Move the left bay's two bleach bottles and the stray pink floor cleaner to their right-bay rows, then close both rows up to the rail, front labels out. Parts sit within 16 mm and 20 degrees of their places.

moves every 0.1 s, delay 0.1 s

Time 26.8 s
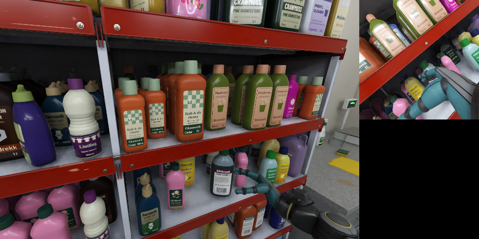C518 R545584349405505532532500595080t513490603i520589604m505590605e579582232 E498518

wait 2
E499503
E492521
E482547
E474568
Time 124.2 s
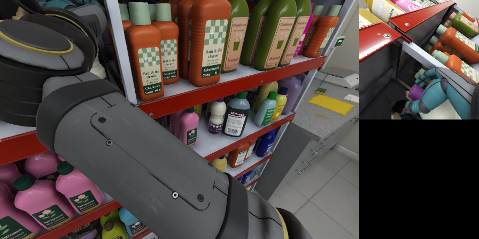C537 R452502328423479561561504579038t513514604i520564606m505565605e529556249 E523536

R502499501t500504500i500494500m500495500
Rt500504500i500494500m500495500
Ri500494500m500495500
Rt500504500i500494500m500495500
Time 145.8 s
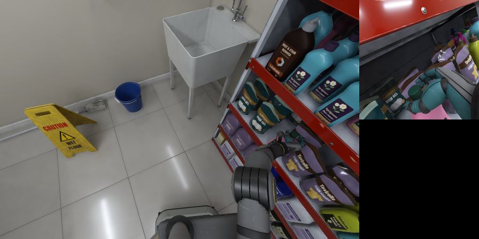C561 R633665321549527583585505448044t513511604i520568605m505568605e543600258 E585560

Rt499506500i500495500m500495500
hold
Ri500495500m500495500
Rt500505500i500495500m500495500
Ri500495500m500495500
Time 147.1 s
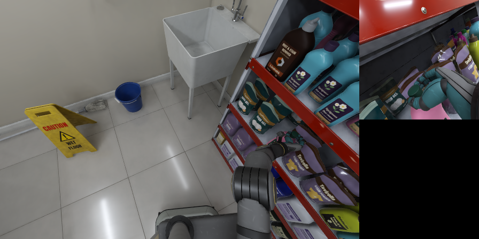C561 R633665321549527583585505448025t513520604i520558605m505558605e543599258 E585560

R501494499e496498500
R501489499
R500483499m500491497
R500482499
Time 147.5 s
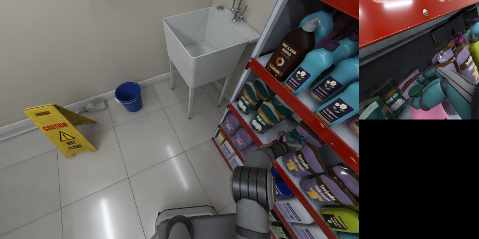C561 R633662321549528583585505448024t511520604i520557605m505558605e542597258 E585560

R500488498
hold
hold
hold
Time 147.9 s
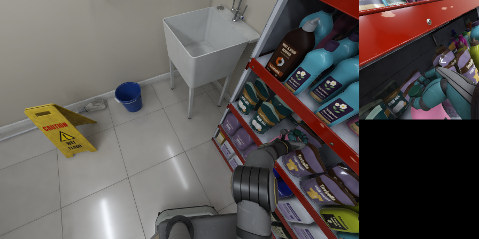C561 R633659321549528583585505448024t511520604i520557605m505558605e542595258 E585560

hold
R500498499
hold
R499498499
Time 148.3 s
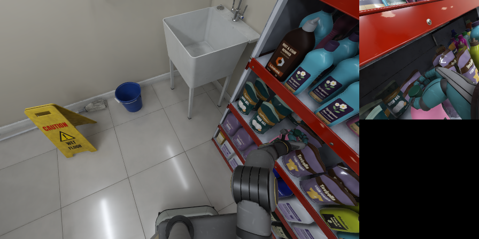C561 R633659321549528583585505448024t511520604i520557605m505558605e542595258 E585560

hold
hold
Rt505518495
hold
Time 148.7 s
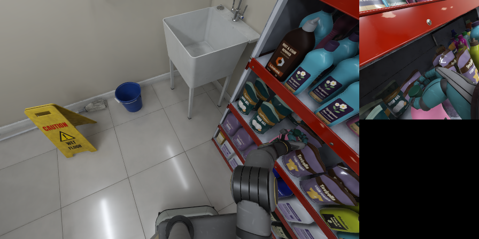C561 R632659321549528583585505448024t511520604i520557605m505558605e541595258 E585560

hold
hold
hold
hold
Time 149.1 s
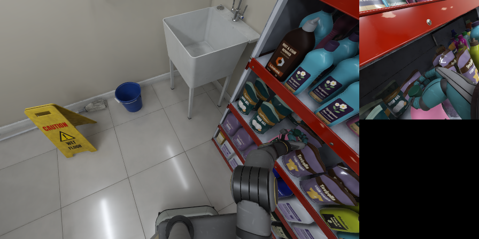C561 R632659321549528583585505448025t512520604i520557605m505558605e541595258 E585560

hold
R497496498
R494493497
R488488495
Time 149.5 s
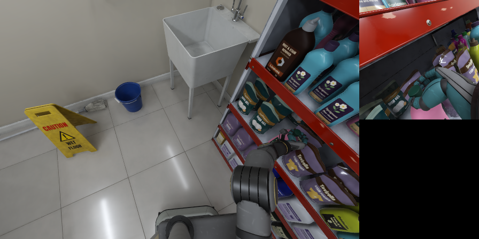C561 R631658320549528583585505448025t512520604i520557605m505558605e541594258 E585560

R482483493
R478476486
R477470478
R479464468500498500500
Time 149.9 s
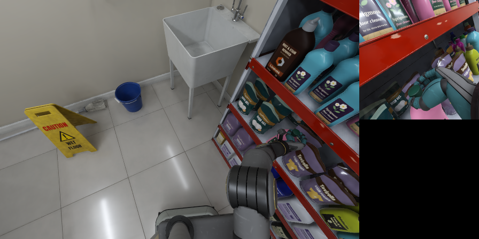C561 R624651316549528583585505448025t512520604i520557605m505558605e535585255 E585560

R483459460500497500500e483454475
R490456455500496500500
R496455453500496500500
R502454453500495500500
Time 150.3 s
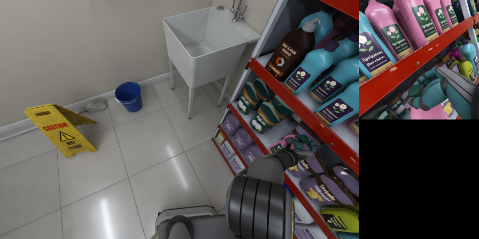C561 R619636301545528585588505452025t512520604i520557605m505558605e531567244 E585560

R506454454500495500500
R509453454500495500500
R510453455501495500500
R512453455501494500500
